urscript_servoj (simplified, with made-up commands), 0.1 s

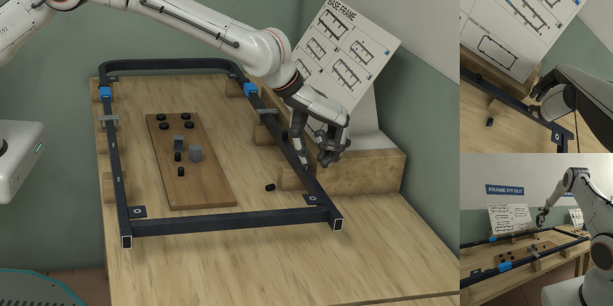R joints 9 42 67 14 42 -50, 854 -47 119, 4 0 -100, 97 26 4, 18, tips 21 47 176, 34 86 178, 9 86 178, -14 57 94, -31 55 84. Torso joints 430. Base. Camera 671 -1317 764, 0 89 -45, 100 3 6
servoj([0.1543, 0.7388, 1.1689, 0.2406, 0.7401, -0.8807])
rq_move(222)
set_thumb([0.021, 0.047, 0.176])
set_index([0.034, 0.086, 0.178])
set_middle([0.009, 0.086, 0.178])
set_ring([-0.014, 0.057, 0.094])
set_little([-0.031, 0.055, 0.084])
set_torso([0.430])
set_base([0.000, 0.000, 0.0000])

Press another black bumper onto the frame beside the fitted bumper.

servoj([0.1545, 0.7548, 1.1794, 0.2625, 0.7129, -0.8914])
set_index([0.033, 0.085, 0.178])
set_ring([-0.014, 0.058, 0.093])
set_little([-0.030, 0.055, 0.085])
set_base([0.000, 0.000, 0.0001])
